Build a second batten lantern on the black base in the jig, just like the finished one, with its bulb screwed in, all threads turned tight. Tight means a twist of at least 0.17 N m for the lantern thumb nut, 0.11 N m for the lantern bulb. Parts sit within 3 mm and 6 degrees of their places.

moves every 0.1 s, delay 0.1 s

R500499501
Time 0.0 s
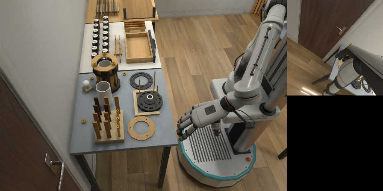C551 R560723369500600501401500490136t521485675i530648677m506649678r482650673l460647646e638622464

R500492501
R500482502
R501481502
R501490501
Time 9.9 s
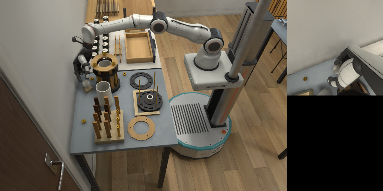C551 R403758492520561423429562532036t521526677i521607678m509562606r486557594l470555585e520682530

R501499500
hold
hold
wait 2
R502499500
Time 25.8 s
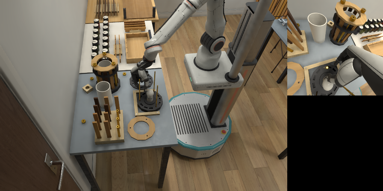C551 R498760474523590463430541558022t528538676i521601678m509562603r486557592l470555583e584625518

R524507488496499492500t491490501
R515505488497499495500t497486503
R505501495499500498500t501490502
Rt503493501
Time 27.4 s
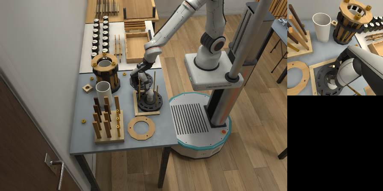C551 R496761469521589459428543555028t529532677i521601678m509562605r486557593l470555584e582626517

R521502517506500493500t490502499
R525503504502500491500t493497500
R525505492498499491500t493492501
R519506482494499494500t495485503
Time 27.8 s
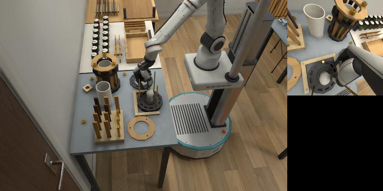C551 R503762475529589464433546558013t520547673i521601678m509562605r486557593l470555584e584625518

R506505475491500498500t501484504
R492502477491500503500t504488503
R481499484494500507500t507494502
R477497497498500509500t506500500
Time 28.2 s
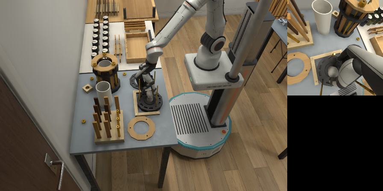C551 R505763465530584455432552552035t516526677i521601678m509562605r486557593l470555584e583626517

R478496510503501509500t506504500
R485496520507501507500t503507499
R496496526509501502500t499512499
R509499525509500497500t495514498
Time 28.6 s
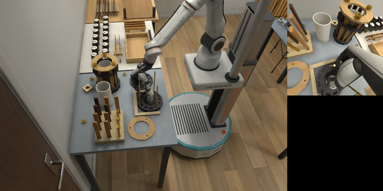C551 R496762469521589459428542555039t530521678i521601678m509562605r486557593l470555584e582626517

R521502519506499493500t490513498
R528506508503499491500t488507499
R528507494498499491500t485496501
R520507482494499493500t487487503
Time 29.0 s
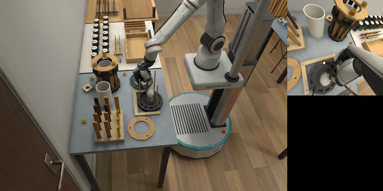C551 R502762475528589464433545558010t529550672i521601678m509562605r486557593l470555584e584625518

R510507475491499497500t486479504
R505507476492495500500t492468507
R506507482496490499500t497458510
R508507486499486498500t500451511
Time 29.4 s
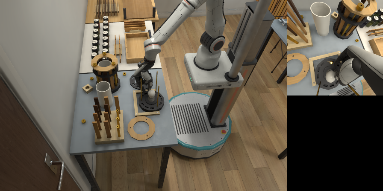C551 R504761469533583456431553549000t509563666i521601678m509562605r486557593l470555584e583625518

R509507487499485498500t506445511
R510506488498485498500t509440510
R512505488498486498500t513437509
R513504488499487498500t518435508
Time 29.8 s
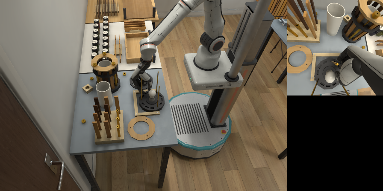C551 R503761468544583464423555533002t504558668i521601678m509562605r486557593l470555584e579627517

R508501489499487499500t528460501
R501499497499489499500t508517501r500500501
R500499500499495500500t500533501
Rt496533500
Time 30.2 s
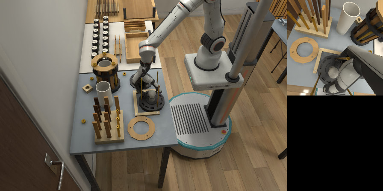C551 R507762465553581474420557516054t525506677i521601678m509562605r486557594l470555584e577628515

Rt497517499
Rt499507499
Rt499507499
Rt499507499
Rt499508499
R499499501t499509499
R502498502500501500500t499510499
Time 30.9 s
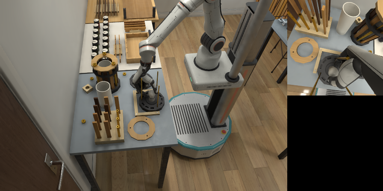C551 R507762465552581473420557516033t522527677i521602678m509562605r486557594l470555584e577627515

R507497504500505500500i500499500
R508498504500506500500t499503499i500495500
Rt499499500
Rt500496500i500495500
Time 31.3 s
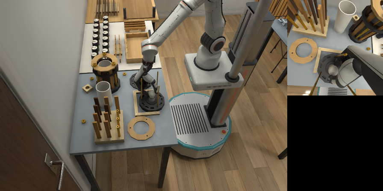C551 R510762465550581470421557521026t521533676i521599678m509562605r486557594l470555584e579626516

R501499501500500500500i500495500
Ri500495500
Rt500504499i500497499
Rt501513498i502489497m500500497r500500497l500501498
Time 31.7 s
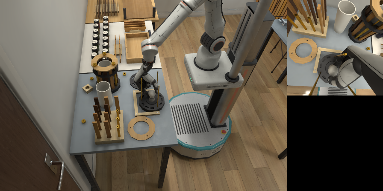C551 R509762466550581470421557521028t521530677i521596679m509562605r486557594l470555584e580626516

Rt502522496i503480494m500499495r500500496l500500496
Rt502526494i504473492r500500496l501500496
Rm500500495r500500496l501501496
R501499501500504500500t502525493i504472491m500500495r500500496l501501496
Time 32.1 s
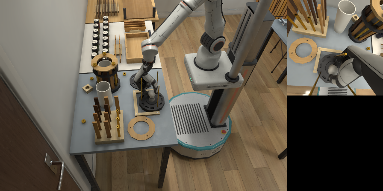C551 R510762466550581470421557521021t522535676i522595678m509561601r486557590l470555581e580626516

R502499502500512500500r499500496
R503499503500517500500m500500496r499501496l500501497
R503499503500518500500m500500496r500501496l500501497
R503500503500518500500
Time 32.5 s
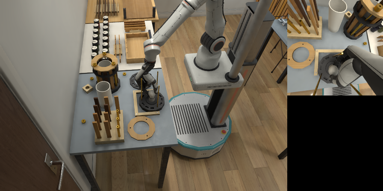C551 R510762466543581461426557535021t518536676i523595678m509561595r486557585l470557576e582626517

R503500504500519500500t509524494m500501496r500501496l500501497
R504500504500519499500
R504500502501518499500t513525494i502474492m500501497r499502498l500501498
R503500502501515499500m500502498r499502499l500501499
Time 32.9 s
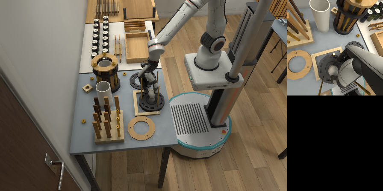C551 R510761466531581450438557554020t514536675i524594678m510562591r486558581l469558573e586625519

hold
R502500501t517526494i501475492r500502499
hold
Rt518526494
hold
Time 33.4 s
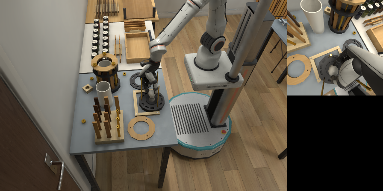C551 R510761466526581448442557559021t513536675i523593678m510564589r486561580l469559572e588624519

Rt518527493
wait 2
Rt509514498i501488497
Rt499500500i500499500
Rt500499500i500501500
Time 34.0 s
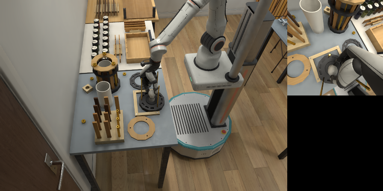C551 R510761467526581448443556559022t516536676i522593678m510564589r486561580l469559572e588624519

Rt500499500i500502500
R501500499500501499500t501498500i500502500
Rt501497500i500502500
Rt503492500i500510500m500498506r500497504l501498504
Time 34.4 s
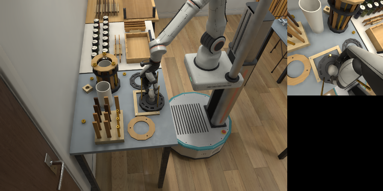C551 R510761466526581448444557560025t515534676i522596678m510564589r486561580l469559572e587624519

Rt504492501i500514500m500499508r500495505l500498504
Rt504494501i499511500m499499508r500498508l501497508
Rt503498500i499504500m499500509r500499505
Ri499499500m499500508r500500504
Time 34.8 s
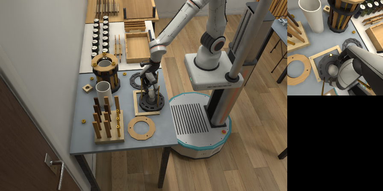C551 R510762466526581448444557560039t519525677i522609678m509563596r486557585l469557577e587624519

Rt502500500m500499506r500500503l500500502
Ri500499500m500500503r500500503l500500503
Rr500500503
Rm500500501r500500503l501500502
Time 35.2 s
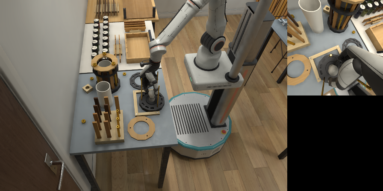C551 R510762466526581448444557560039t521525676i521609678m509562604r486557590l469556582e587624519

Rr500500503l501500502
hold
R501501503500497500500
R504503507500491500500
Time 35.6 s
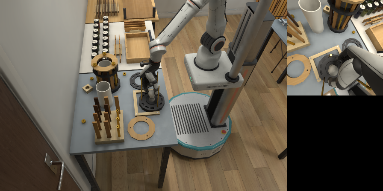C551 R510762466526581448444557560039t521525677i521609678m509562605r486557594l470556585e587624519

R504505510500487500500
R501506512500486500500
R497506510500490500500
R495503505
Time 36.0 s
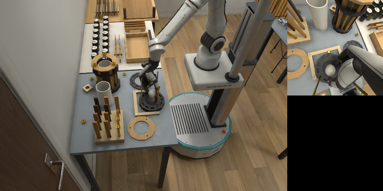C551 R511764470535581453435557550039t521525677i521609678m509562605r486557594l470556585e585625519

R495500501500499501500
R494499500
R493499500
R493499500
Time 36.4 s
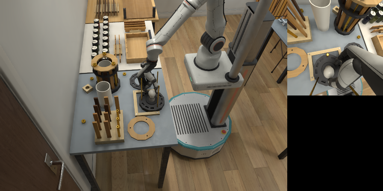C551 R509765471537581455432557547041t520523677i521609678m509562605r486557594l470556585e583625519

R494498500t504504500
Rt505506500
Rt507508500
R497498501t508510499
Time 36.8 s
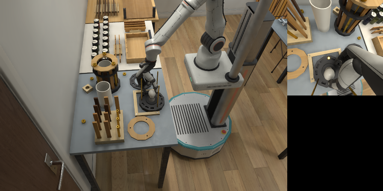C551 R508765471537581455432557547045t516519677i521609678m509562605r486557594l470556585e582626518

Rt509511499
R498488500t509512499
R499470500t509512499
R499456501t508511499
R501454502t501502500
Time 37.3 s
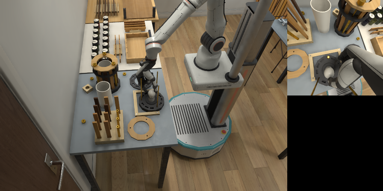C551 R508759471536581455432556547036t524528676i521609678m509562605r486557594l470556585e586624520

R501453501t496495501
R501454500t495493501
R501455500
R501454500
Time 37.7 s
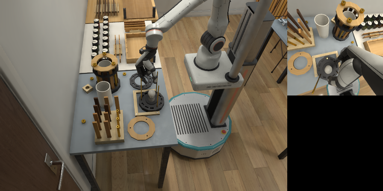C551 R507740471535582454432556548037t523527677i521609678m509562605r486557594l470556585e596623524

R501454500
R501454501
R500464501
R500482500
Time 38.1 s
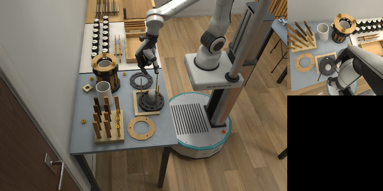C551 R507720471535582455432556548039t522525677i521609678m509562605r486557594l470556585e603622527

R501497500
hold
hold
hold
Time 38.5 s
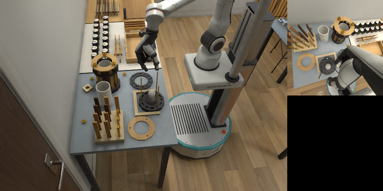C551 R507716471536582455432556548039t522525677i521609678m509562605r486557594l470556585e604622527

B500502500
B500507500
B500515500
B500523500
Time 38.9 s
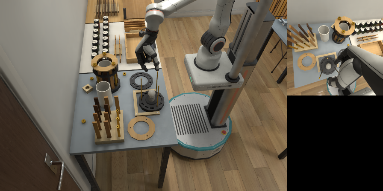C551 R508716469536581454433557547039t522525677i521609678m509562605r486557594l470556585e604622526

B500531500
B500538500
B500545500
B499551500
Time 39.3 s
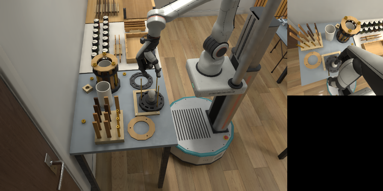C551 R509716455536581454433557547039t522525677i521609678m509562605r486557594l470556585e605622513

B499557500
B500561499
B500565499
B500567500
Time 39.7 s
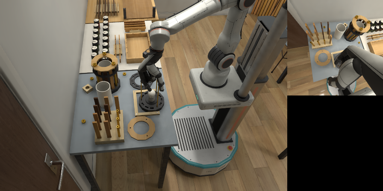C551 R512716430536581454433557547039t522525677i521609678m509562605r486557594l470556585e608622490

B499569500
B499571500
B500571500
B500570500
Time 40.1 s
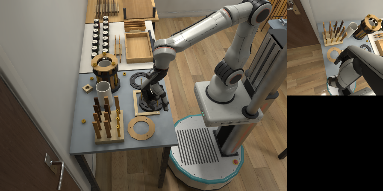C551 R516716399536581455433557547039t522525677i521609678m509562605r486557594l470556585e612622460

B500569500
B499565500
B499563499
B500560499
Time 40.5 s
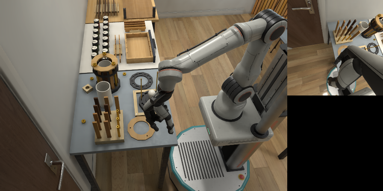C551 R519716370536581455433557548039t522525677i521609678m509562605r486557594l470556585e615622430

B500553500
B500548500
B500542500
R500499502 B500536500
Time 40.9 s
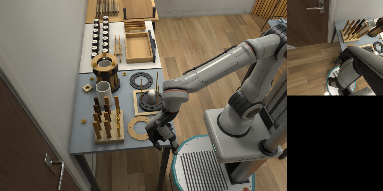C551 R522716348536581455433556548039t522525677i521609678m509562605r486557594l470556585e618622406

B500528500
B500520500
B500512500
hold
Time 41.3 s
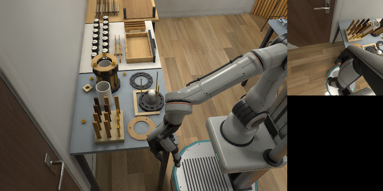C551 R523716337536581455433556548039t522525677i521609678m509562605r486557594l470556585e619622393

hold
R499499504500500501500t500502500
R489496513502499503500t500507500i500494500
R478495525505499506500t500513500i500488500
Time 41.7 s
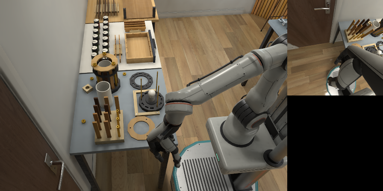C551 R522716337535582455432556548038t522526677i521608678m509562605r486557594l470556585e619622392

R470501534506499509500t500512500i500488500
R468508538507498510500t500511500i500488500
R467512539507498510500t500510500i501488500
R466513539508499511500t500505499i501493499m500500499r500500499l500500499
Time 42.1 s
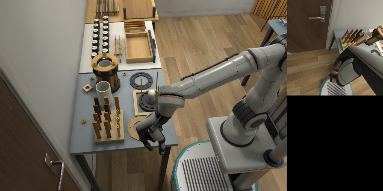C551 R508717352526589463424543550017t521540677i521595678m509561605r486557594l470556585e617622392

R467513539508499511500t500499500i500498500m500500501r499500500l500500499
R467512539508499511500t500502500i500498500l500499500
R467513539508499511500t501508498i501491498m500500499r500500498l500500499
R467513539508499511500t500501500i500498500m500501500r501500500l501500500
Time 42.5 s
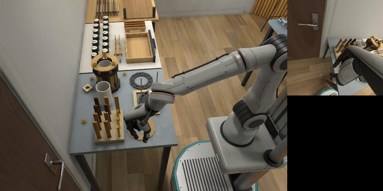C551 R494723367515595472419528551012t521543676i522590678m509561606r486557594l470555584e612623391

R467514539508499512500t500502499i500498499
R467513539508499512500t500508498i501492498m500500497r500501498l501501498
R468513539508499512500t499499500i499500500m500499500r499500500l500500501
R469515538507499511500t500506498i500493498m500500498r499500498l500500498
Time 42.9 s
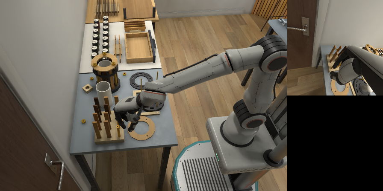C551 R476730386500599484414508551000t522551675i523581676m509562604r486558592l470556583e604624391

R475523531506499510500t499494502i498507502m500500502r500500502l500499502
R481530524505500508500l500500501
R491529512503500505500i499507502r500500502
R497522503
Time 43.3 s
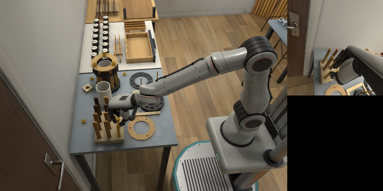C551 R465741398490599490413496549005t521547676i522585678m509562605r486557594l470555585e594626392

R501512500
hold
hold
hold
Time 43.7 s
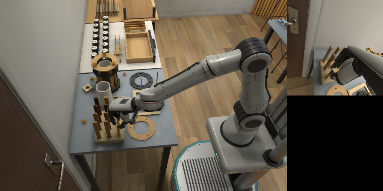C551 R465746398488599491413494549007t521546676i522587678m509562605r486557594l470556585e591627392

hold
R500507501
R500514502501501500500
R500515502
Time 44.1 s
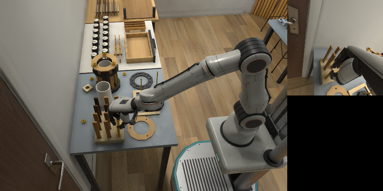C551 R465747398488599491413494549007t521546676i522587678m509562605r486557594l470556585e590627392

R501511501
R501507501
R501505500
R501502500
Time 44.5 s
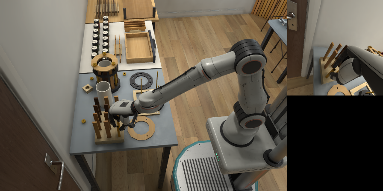C551 R465752399488599492413494550007t521546676i522587678m509562605r486557594l470556585e587628392

hold
hold
Rt500503500i500498500
Rt500505500i500496500
Ri500496500
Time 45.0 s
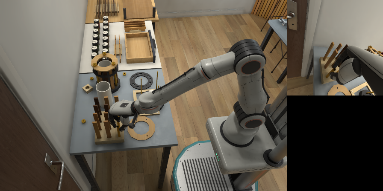C551 R465753399488599492413494550005t521547676i522586678m509562605r486557594l470556585e586629392

Rt500504500i500495500
Rt500504500i500495500
Rt500502499i500497499
Rt501507497i501493497m500500497r500500497l501500497
